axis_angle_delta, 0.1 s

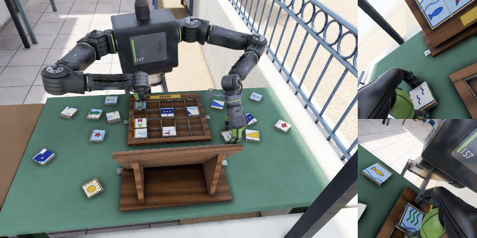R 235 -131 24, 0 0 -100, -98 19 0, 66, tips 15 6 124, 24 87 125, 6 87 125, -10 42 65, -21 39 59. L 519 205 6, -1 0 -100, -100 0 1, 51, tips 15 -13 124, 24 -78 125, 6 -78 125, -10 -40 58, -21 -40 53. Base. Camera 1139 -234 793, -68 22 -70, 29 96 3

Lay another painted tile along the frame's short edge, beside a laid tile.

right position: 0.1 0.0 0.4; rotation: 0.23 -0.37 -0.90 0.2; gripper: 7.8; thumb: 0.0 -0.6 0.0; index: 0.0 0.7 0.0; middle: 0.0 0.7 0.0; ring: 0.0 -0.1 0.1; little: 0.0 0.0 -0.1
left position: 0.0 0.1 0.7; rotation: -0.45 -0.60 0.66 0.2; gripper: 3.6; thumb: 0.0 -1.7 -0.2; index: -0.1 0.8 -0.1; middle: 0.0 0.9 -0.2; ring: 0.0 -0.1 -0.1; little: 0.0 -0.1 -0.1
base: 0.0 0.0 0.0
